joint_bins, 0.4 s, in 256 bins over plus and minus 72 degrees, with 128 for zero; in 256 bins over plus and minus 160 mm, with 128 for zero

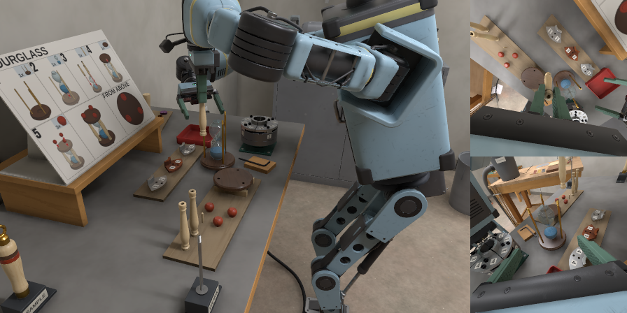R joints 95 14 -83 53 -42 84 -93, 514 18 131, -51 72 -47, 81 58 0, 110. L joints 132 47 -98 107 -74 94 -95, 458 227 257, 1 0 -100, 42 -91 0, 15. Torso joints 460. Base. Camera 198 1089 559, 17 -87 -47, -98 -20 1

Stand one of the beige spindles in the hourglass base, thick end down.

128 128 128 128 128 128 128 254 130 106 130 113 134 128 130 20 128 128 128 128
